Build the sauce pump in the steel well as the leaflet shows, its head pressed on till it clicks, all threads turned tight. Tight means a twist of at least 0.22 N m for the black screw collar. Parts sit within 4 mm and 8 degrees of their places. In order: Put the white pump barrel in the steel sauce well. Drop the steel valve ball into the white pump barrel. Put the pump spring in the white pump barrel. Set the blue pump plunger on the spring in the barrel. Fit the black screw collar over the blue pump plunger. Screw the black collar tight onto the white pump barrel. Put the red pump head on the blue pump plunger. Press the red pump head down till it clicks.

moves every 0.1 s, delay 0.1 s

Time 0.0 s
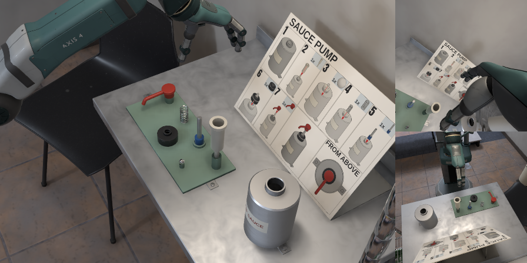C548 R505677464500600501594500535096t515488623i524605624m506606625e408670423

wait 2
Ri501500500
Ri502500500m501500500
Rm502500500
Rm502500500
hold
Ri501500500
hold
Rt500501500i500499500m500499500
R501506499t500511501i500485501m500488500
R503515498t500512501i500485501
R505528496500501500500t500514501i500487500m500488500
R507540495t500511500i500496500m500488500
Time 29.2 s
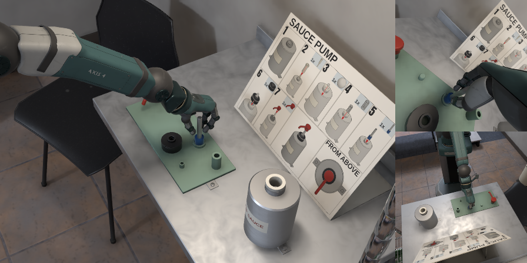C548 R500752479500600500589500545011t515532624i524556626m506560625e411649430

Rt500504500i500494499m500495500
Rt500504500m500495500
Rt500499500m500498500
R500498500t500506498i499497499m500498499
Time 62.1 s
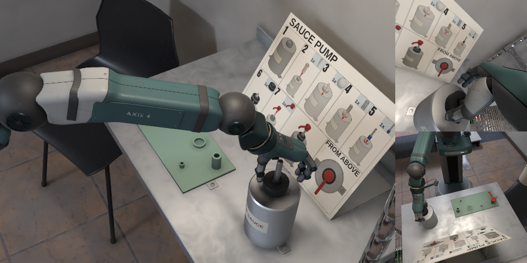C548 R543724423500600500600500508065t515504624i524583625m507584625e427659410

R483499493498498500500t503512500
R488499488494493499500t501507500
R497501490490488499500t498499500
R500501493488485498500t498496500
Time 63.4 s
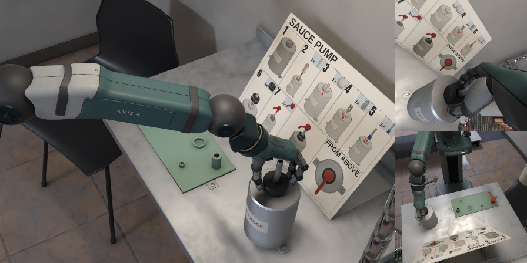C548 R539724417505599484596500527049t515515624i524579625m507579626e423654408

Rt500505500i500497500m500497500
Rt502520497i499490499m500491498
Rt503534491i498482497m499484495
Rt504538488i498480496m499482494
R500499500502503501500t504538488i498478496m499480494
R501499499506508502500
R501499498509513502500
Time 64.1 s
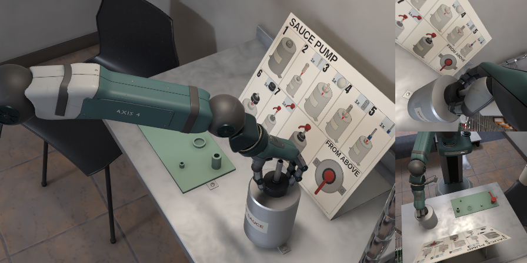C548 R539724417503599486597500525045t514517624i524578625m506578625e423655408

R500499497511516501500t506539487
R500499497512516501500
R500499496512516501500
R500500496511516500500t511539487
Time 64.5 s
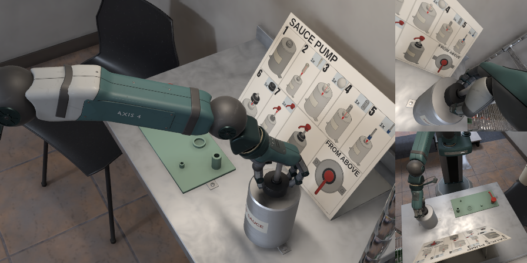C548 R539724418500600501600500504045t509517624i525576626m506578625e423654408

R500500495510515499500
R499500495509513499500t515539487i497481495m499479494
R499500495508511500500t517539487
R499500496505508500500
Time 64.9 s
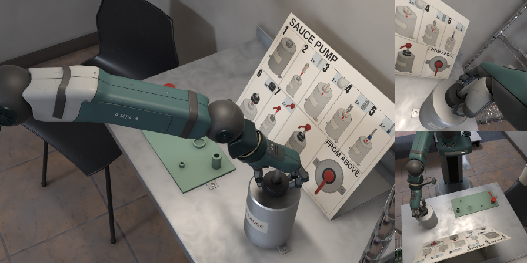C548 R539724418502599514599500486044t505518623i525576626m508579625e422653407

Rt520539488
hold
R500500496501502500500t521539487
hold
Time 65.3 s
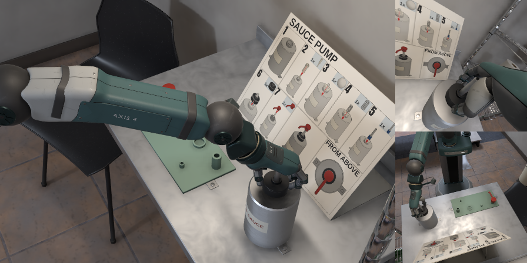C548 R539724418503599516598500482045t506518624i526576626m508579625e422653407

Rt510521496i497490498m498488498
Rt497500500i500501500m500500501
Rt497498499i500502500m500502500
Rt498496500i500504500m500504500
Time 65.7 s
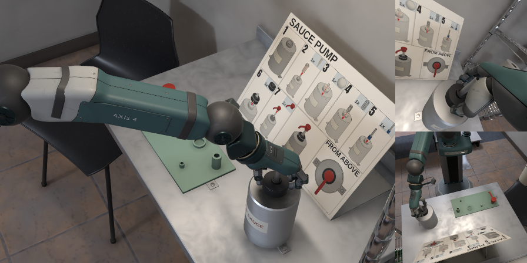C548 R539724418503599517598500482049t507515624i526578626m508581626e422653407

Rt502489499i500509499m500510499
Rt505489500i499510499m499510500
Rt507495501i499506500m499504500
Rt505500501i499501500m499497500
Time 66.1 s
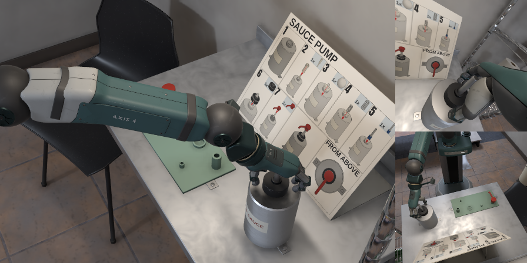C548 R539724417503598517598500481068t511505624i525587625m507590625e422653407

R500499500t503503500i499498500m499495500
Rt502502500
R500499500
hold
R500492500
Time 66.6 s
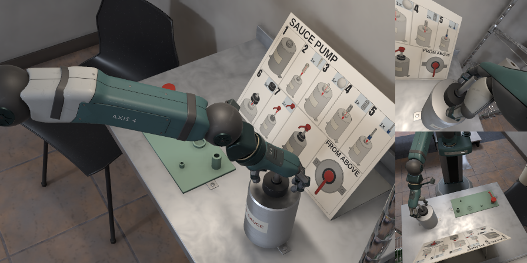C548 R539724417503598517598500481062t515508624i524586625m506585625e422653407

R500480500
R499465501
R498455503500499500500
R496450507
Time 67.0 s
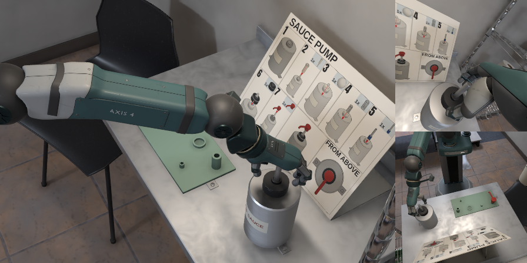C548 R539711417503598517598500481062t515508624i524586625m506585625e420651407

R493451511500498500500
R490457517499497500500
R487463522499495500500
R484472528499494500500
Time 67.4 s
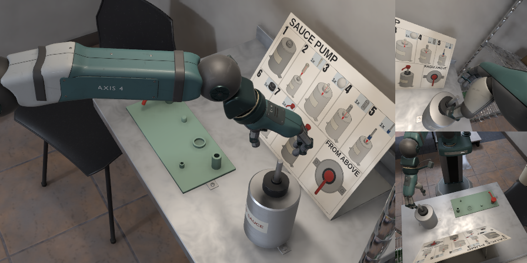C548 R535694423503599517599500485062t515508624i524586625m506585625e416647408

R481481534499493500500
R478491540499492500500
R474499547499491501500
R472507550499490501500
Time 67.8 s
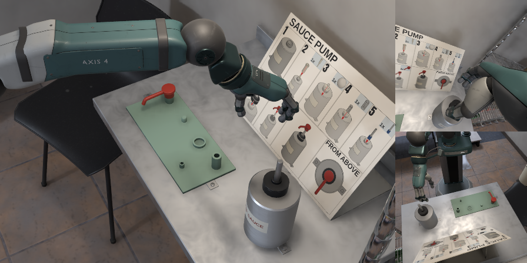C548 R527689436501599516600499495062t515508624i524586625m506585625e409643413

R471514551499489500500
R471519550499489500500
R472523550499489500500
R472526549499489500500
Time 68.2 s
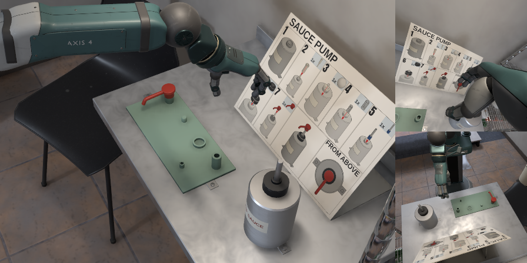C548 R516694456499599514599500510062t515508624i524586625m506585625e402639417

R473529548499489500500
R473530547499490500500
R474531547500490500500
R474532545500490500500
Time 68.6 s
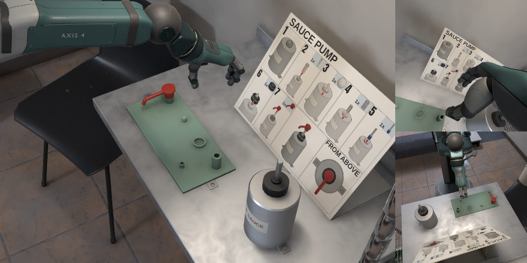C548 R505706474497599512597500525062t515508624i524586625m506585625e400639422

R475534544499490500500
R475535544499490500500
R475536544499490500500
R475537543500490500500
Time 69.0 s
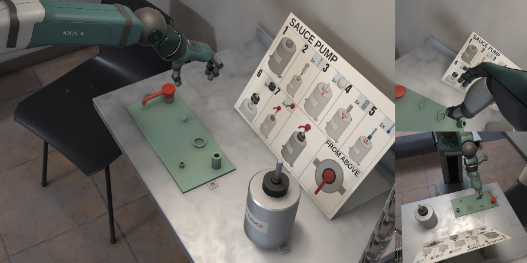C548 R493722494496599510591500540062t515508624i524586625m506585625e400641429

R475538542500491500500
R477538540500491500500
R477538539499491500500
R480535534500492499500
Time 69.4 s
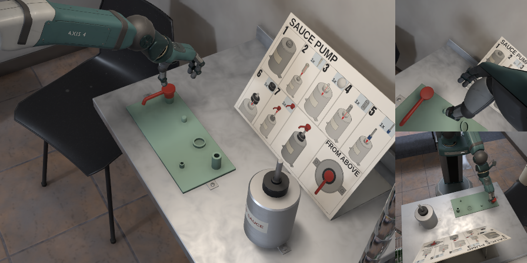C548 R485736508495599509586500551062t515508624i524586625m506585625e403646438

R485527525500495499500
R491517514500497500500
hold
hold
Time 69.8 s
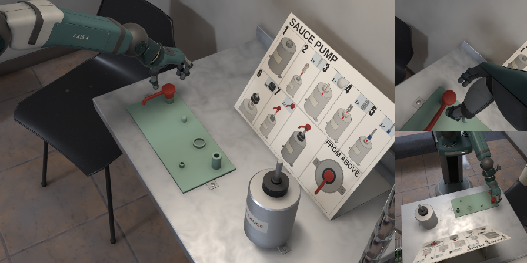C548 R480746517494600507582500557062t515508624i524586625m506585625e404650443

hold
hold
R496506508500499500500
R493513515500497500500
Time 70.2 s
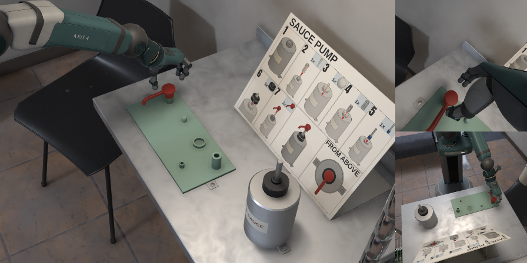C548 R479746518494600508582500557062t515508624i524586625m506585625e404650443

R493520515
R496520508
R499516501
R501510496
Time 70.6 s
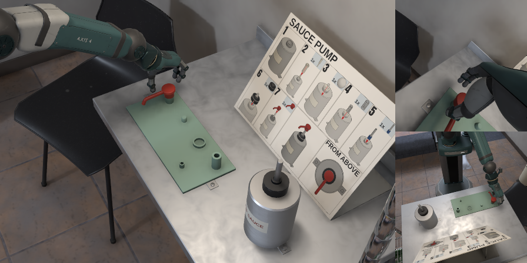C548 R478754522494600508581500559062t515508624i524586625m506585625e406654447

R502506492500501500500
R502502490
R503500490500502500500
R505500491
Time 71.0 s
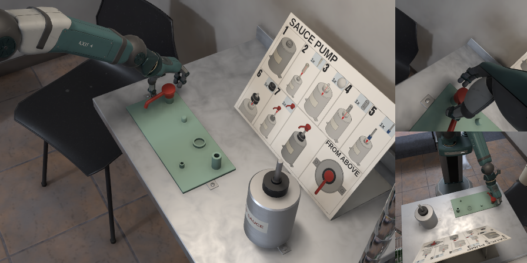C548 R478755518494600508582500557062t515508624i524586625m506585625e406653446

R506500492500502500500
R505499493
R504499494500501500500
R504500496500501500500
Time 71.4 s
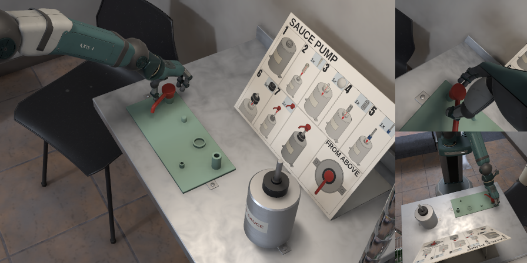C548 R480755516494600508583500556062t515508624i524586625m506585625e407653445

hold
R501500499
hold
hold
R498495503t500505500i500494500m500495500
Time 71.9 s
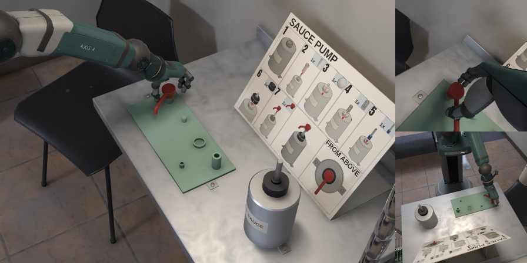C548 R481755515494600508583500555062t515508624i524586625m506585625e407653444

R496492506500499500500
R497493505t500505500i500495500m500495500
Rt500504500i500495500m500495500
R500500501t500504500i500495500m500495500
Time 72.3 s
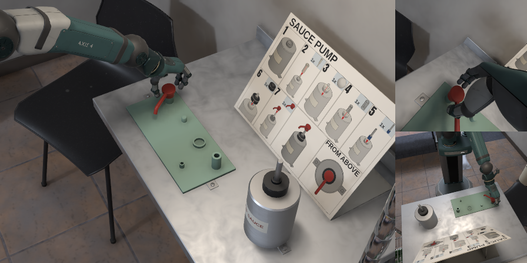C548 R480753517494600508583500556051t515513624i524579625m506579625e406652444

Rt500504500i500495500m500495500
Rt500504500i500495500m500495500
Rt500504500i500495500m500495500
Rt500504500i500495500m500495500
